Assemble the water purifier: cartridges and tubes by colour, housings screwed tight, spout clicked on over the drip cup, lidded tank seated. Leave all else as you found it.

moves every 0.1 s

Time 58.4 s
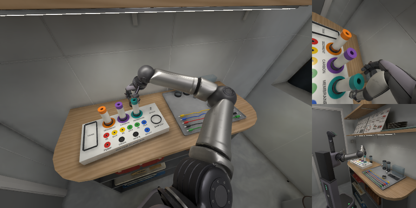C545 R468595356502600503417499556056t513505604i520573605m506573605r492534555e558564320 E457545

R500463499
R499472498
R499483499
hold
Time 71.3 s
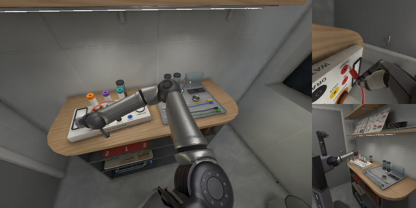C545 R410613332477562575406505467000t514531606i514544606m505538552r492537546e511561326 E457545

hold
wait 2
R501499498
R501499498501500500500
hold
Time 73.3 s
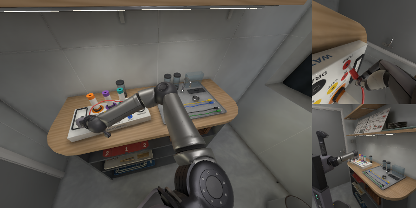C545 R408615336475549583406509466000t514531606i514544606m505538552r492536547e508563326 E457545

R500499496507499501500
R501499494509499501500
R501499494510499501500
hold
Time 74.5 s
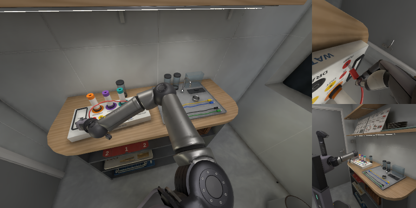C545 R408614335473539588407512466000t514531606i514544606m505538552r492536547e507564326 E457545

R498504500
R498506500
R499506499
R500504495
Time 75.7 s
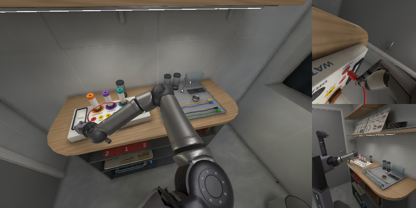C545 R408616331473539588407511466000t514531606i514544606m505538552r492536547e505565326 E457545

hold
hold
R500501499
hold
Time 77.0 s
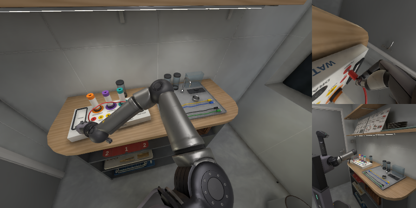C545 R409616331472538588407511466000t514532606i514545606m505538552r492536547e503558324 E457545

R500503500499500499500t501524490i504476489
Rt501524490i504477489
Rt501523491i504478490
hold
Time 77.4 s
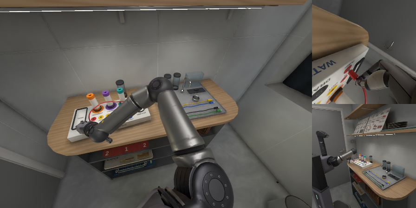C545 R409616332473538588407511466000t514531606i514544606m505538552r492536547e503557323 E457545

hold
R500505498
Ri504479490e496499498
hold
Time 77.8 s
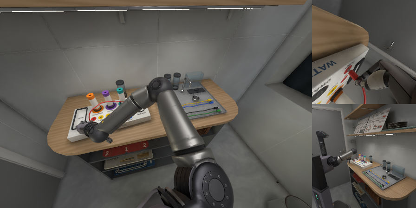C545 R409617331473539588407511466000t514531606i514544606m505538552r492536547e502557323 E457545

Rt501523491
R499503499
hold
hold
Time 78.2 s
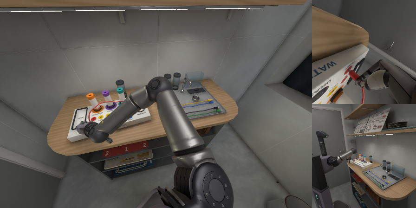C545 R409617331473539588407512466000t514531606i514545606m505538552r492536547e502556323 E457545

hold
R499502499
R498502498
R498504498
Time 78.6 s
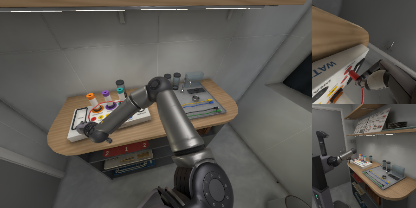C545 R409617331473539588407512466000t514531606i514545606m505538552r492536547e502556322 E457545

R498507499499501499500e494498497
R499510499499501498500
R499512499
R500510499
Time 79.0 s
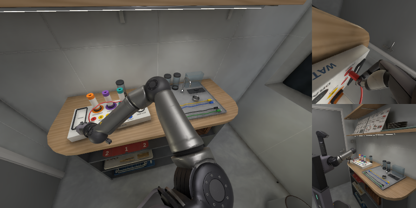C545 R408618331473539588407512467000t514531606i514545606m505538552r492536547e500555322 E457545

hold
Ri504478490
hold
hold
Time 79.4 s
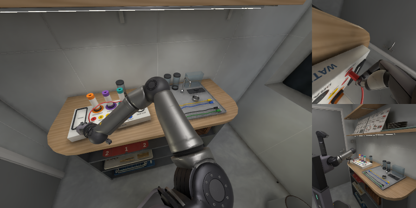C545 R408618331474539588407512467000t514531606i514545606m505538552r492536547e499555322 E457545

hold
hold
hold
hold
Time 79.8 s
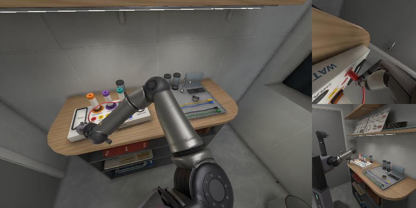C545 R408618331474538588407512467000t514531606i514545606m505538552r492536547e499555322 E457545

hold
hold
hold
hold
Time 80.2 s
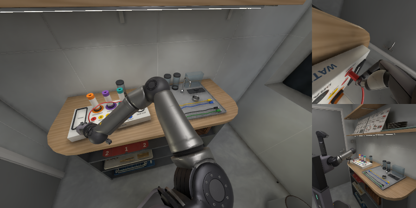C545 R408618331474539588407512467000t514531606i514545606m505538552r492536547e499555322 E457545

hold
hold
hold
hold
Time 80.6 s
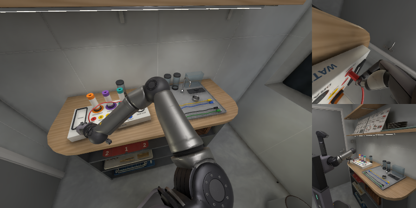C545 R408618331474539588407512467000t514531606i514545606m505538552r492536547e499555322 E457545

R500509501e496498498
R500510501e495497497
Re496498498
hold
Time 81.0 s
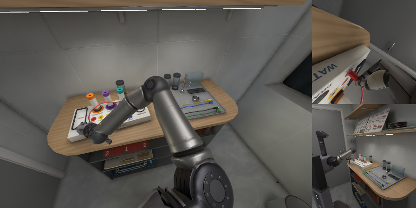C545 R408619331473538588407512467000t514531606i514545606m505538552r492536547e499554321 E457545

hold
hold
R502507500498500498500t501520492i504481492m500499501
R503504501t500511496i502491496m500499504r500499503
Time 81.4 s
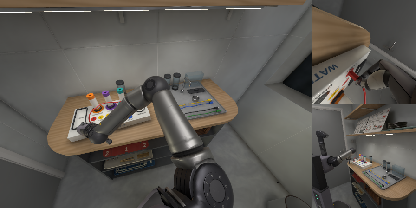C545 R408619331474539588407512467000t514531606i514545606m505538552r492536547e498554321 E457545

Rt499500498i500502499m500498508r500500506
Rt499507498i500497499m500499509r500498508
Rt501513496i502486496m500500505r500499504
Rt502519494i503480493m500500499r500499499
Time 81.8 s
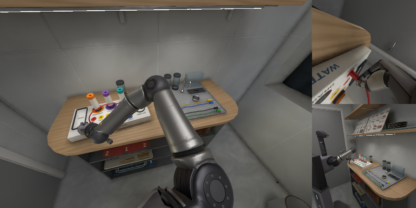C545 R409619331474540588407513466000t512532605i513547606m505536561r492534554e499554321 E457545

Rt502521492i504478491
Rm500500497
R501505501m500500497r500500498
R501506501r500500498
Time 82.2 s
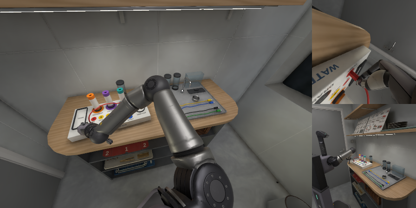C545 R409619331474540588407513466000t512532605i514546606m506537558r492534551e499554321 E457545

R501507501m500500497r500500498e500506502
Rr500500498e500506502
R501506502499501499500m500500498r500501498
Rm500500498
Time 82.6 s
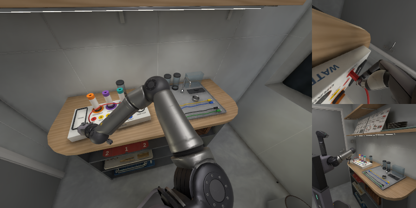C545 R409620331474539588407513466000t512532605i514546606m506537555r492534549e499555322 E457545

Rm500501498r500501499
Rr500501499
R501505502
R501502502
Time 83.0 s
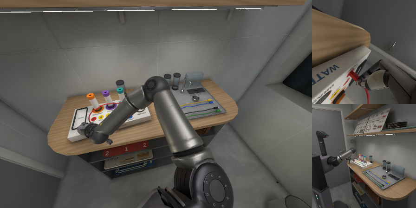C545 R409620331474540588407513467000t512532605i514546606m506538553r492536547e499555322 E457545

R501501502
R501501503
hold
hold
